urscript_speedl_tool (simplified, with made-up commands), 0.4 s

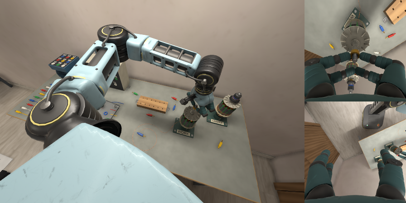R 435 55 -170, 0 100 0, -74 0 67, 112, tips 19 -66 131, 19 66 131, -19 66 131, -19 -66 131. L 211 425 280, 23 97 9, -37 0 93, 15, tips 19 15 109, 19 -16 109, -19 -7 108, -19 6 108. Base. Head 42 54. Camera 644, 0 81 59, 100 0 0

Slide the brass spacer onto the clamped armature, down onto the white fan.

right: speedl(in_tool([0.000, 0.000, 0.000, 0.00, 0.00, 0.00]), a=5)
right: rq_move(0)
right: set_thumb([0.000, 0.000, 0.000])
right: set_index([0.000, 0.000, 0.000])
right: set_middle([0.000, 0.000, 0.000])
right: set_ring([0.000, 0.000, 0.000])
left: speedl(in_tool([0.006, -0.002, 0.025, 0.00, 0.00, 0.00]), a=5)
left: rq_move(255)
left: set_thumb([0.000, 0.000, 0.000])
left: set_index([0.000, 0.000, 0.000])
left: set_middle([0.000, 0.000, 0.000])
left: set_ring([0.000, 0.000, 0.000])
set_base([0.000, 0.000, 0.000])
set_head([0.00, 0.00])
